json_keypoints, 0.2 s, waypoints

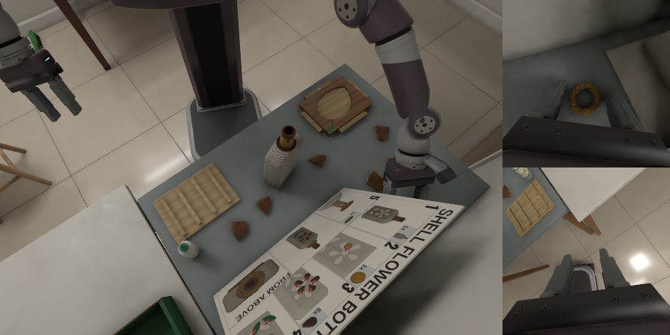R 347 -353 178, 42 15 -89, 0 -99 -16, 44. L 687 394 21, 65 -5 -76, -8 -100 -1, 68. Base. Camera 780 1 675, -39 6 -92, 20 98 -2
{"right": {"points": [296.9, -371.0, 284.9, 347.5, -321.7, 182.8, 347.4, -384.8, 172.3]}, "left": {"points": [609.9, 400.5, 112.5, 683.9, 350.7, 21.0, 691.1, 438.3, 21.4]}, "base": [0.0, 0.0, 0.000]}

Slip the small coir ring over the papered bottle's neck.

{"right": {"points": [297.0, -371.1, 284.8, 347.7, -321.7, 182.7, 347.6, -384.8, 172.2]}, "left": {"points": [609.8, 400.3, 112.4, 684.8, 362.1, 20.9, 690.1, 426.7, 21.3]}, "base": [0.1, -0.1, 0.000]}
